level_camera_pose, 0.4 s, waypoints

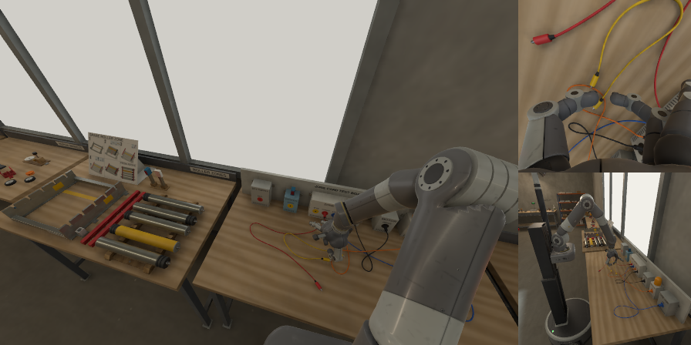R 309 817 453, -2 100 8, -19 -8 98, 17, tips 0 -21 158, 30 125 157, 0 19 161, -30 122 159. Base. Camera 899, 0 64 77, 100 0 0
R577704363498600508481492598017t500500500i500500500m500500500r500500500 B500500500

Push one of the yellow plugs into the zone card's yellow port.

R575709362500600508498492600017r500503497
